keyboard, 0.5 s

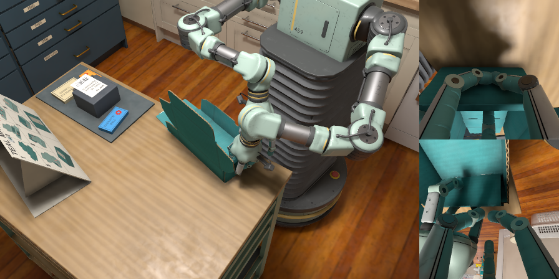R 138 929 757, 4 94 -34, 100 -3 4, 39, tips 0 -16 147, 5 3 147, -52 30 146. L 87 992 716, -12 99 10, -31 6 -95, 9, tips 0 9 143, 5 2 140, -20 -13 145. Base. Camera 1031, -1 77 64, 100 1 0

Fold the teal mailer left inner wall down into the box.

R> x26 thumb 0 13 -3 index -2 -2 -4 middle 22 -13 4 L> z8
